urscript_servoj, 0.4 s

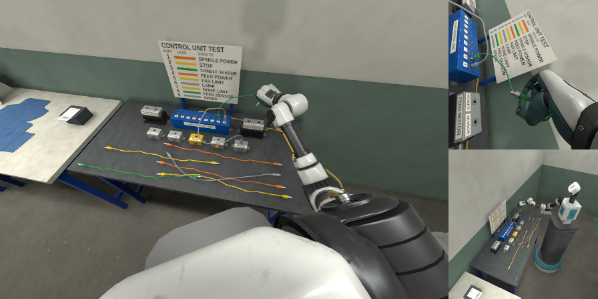R joints 13 33 105 30 -46 -25, 582 -393 266, 58 -26 -77, 78 46 43, 3, tips 18 34 106, 19 58 108, 7 45 63, -10 42 56, -22 42 51. Torso joints 438. Base. Head -18 55. Camera 58 -29 730, 54 -18 -82, -32 -95 0
servoj([0.2294, 0.5807, 1.8240, 0.5286, -0.8071, -0.4361])
rq_move(248)
set_thumb([0.018, 0.034, 0.106])
set_index([0.019, 0.058, 0.108])
set_middle([0.007, 0.045, 0.063])
set_ring([-0.010, 0.042, 0.056])
set_little([-0.022, 0.042, 0.051])
set_torso([0.438])
set_base([0.000, 0.000, 0.0000])
set_head([-0.3229, 0.9592])

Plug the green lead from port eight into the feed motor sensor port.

servoj([0.2290, 0.5825, 1.8231, 0.5286, -0.8065, -0.4349])
rq_move(255)
set_thumb([0.021, 0.058, 0.090])
set_index([0.023, 0.034, 0.091])
set_middle([0.007, 0.044, 0.063])
set_ring([-0.011, 0.042, 0.056])
set_base([0.000, 0.000, 0.0017])
set_head([-0.3241, 0.9592])
